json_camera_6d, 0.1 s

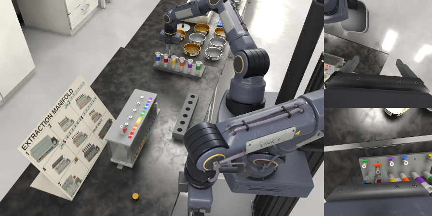R 44 -316 1762, -1 70 71, 94 25 -24, 12. L 80 227 735, 0 70 71, -8 71 -70, 110. Base. Camera 1115, 0 -70 -71
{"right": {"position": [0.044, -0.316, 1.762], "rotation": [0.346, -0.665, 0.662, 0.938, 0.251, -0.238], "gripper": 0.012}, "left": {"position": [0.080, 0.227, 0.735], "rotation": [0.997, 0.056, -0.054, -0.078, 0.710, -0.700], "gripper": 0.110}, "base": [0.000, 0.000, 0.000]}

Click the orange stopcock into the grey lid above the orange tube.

{"right": {"position": [0.040, -0.337, 1.724], "rotation": [0.370, -0.658, 0.655, 0.929, 0.268, -0.256], "gripper": 0.000}, "left": {"position": [0.080, 0.227, 0.735], "rotation": [0.997, 0.056, -0.054, -0.078, 0.710, -0.699], "gripper": 0.110}, "base": [0.000, 0.000, 0.000]}
